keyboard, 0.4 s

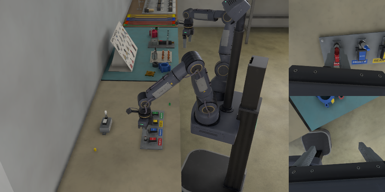R 291 931 2037, 0 100 0, 43 0 90, 110. L -28 1104 1243, 0 100 0, 26 1 97, 11. Base. Camera 1177, -2 57 82, 100 3 0

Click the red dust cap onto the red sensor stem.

R> d1 L> d1 f6 w1 x4
